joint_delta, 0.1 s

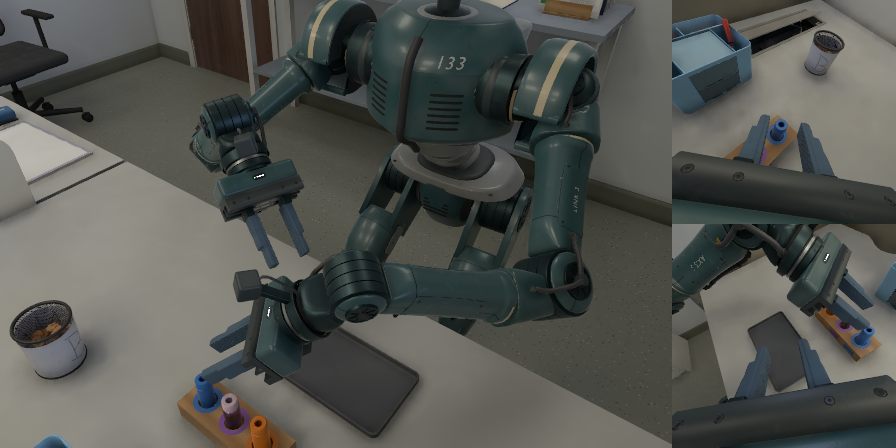R joints 55 22 -42 107 -112 75 -7, 493 26 925, 29 74 -61, 93 -36 1, 36. L joints 59 21 -43 77 -112 63 -20, 643 44 869, 46 -65 -61, -81 -58 1, 36. Torso joints 260. Base. Camera 866 394 1377, -63 -48 -61, -60 80 0

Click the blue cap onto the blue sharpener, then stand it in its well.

L516538516553521541529505 B500500500
